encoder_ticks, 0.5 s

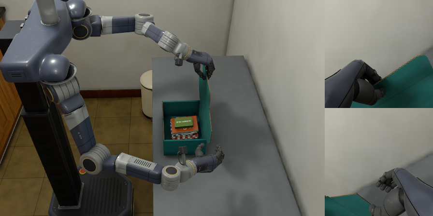R joints 49 35 -30 60 93 -60 -1, 623 -283 1032, 26 93 -26, 96 -27 0, 43, tips 15 18 124, 21 77 125, 4 76 125, -12 77 122, -28 79 109. L joints 14 82 -75 82 32 -79 64, 636 9 1156, 27 -1 -96, -96 1 -27, 0, tips 15 -37 124, 21 -52 124, 4 -52 125, -12 -52 122, -28 -55 110. Torso joints 681. Base. Camera 415 -1113 2044, 2 72 -69, 100 -3 0
2600,2450,1708,2726,3104,1360,2031,43,15,18,124,21,77,125,4,76,125,-12,77,122,-28,79,109,2204,2975,1195,2975,2409,1149,2776,0,15,-37,124,21,-52,124,4,-52,125,-12,-52,122,-28,-55,110,681,0,0,2048

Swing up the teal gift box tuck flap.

2600,2451,1708,2725,3104,1360,2031,44,15,18,124,21,76,125,4,76,125,-12,77,122,-28,79,109,2216,2957,1170,3018,2332,1157,2827,0,16,-47,121,21,-49,123,4,-51,124,-12,-49,121,-28,-52,109,681,0,0,2048
